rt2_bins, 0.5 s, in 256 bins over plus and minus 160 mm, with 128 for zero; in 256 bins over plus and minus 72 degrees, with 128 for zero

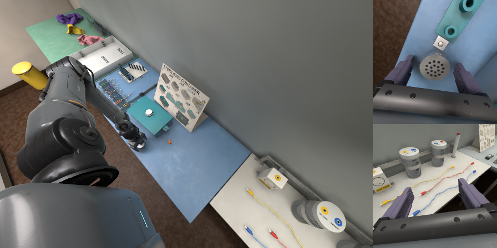R 276 -325 280, 81 -48 -35, -43 -88 21, 94. L 101 472 21, 0 0 -100, 86 50 0, 84. Base. Head 57 64. Camera 194 52 927, 24 37 -90, 84 -55 0

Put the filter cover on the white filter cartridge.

0 128 128 128 128 128 128 0 128 128 127 128 128 128 128 128 128 128 128 128
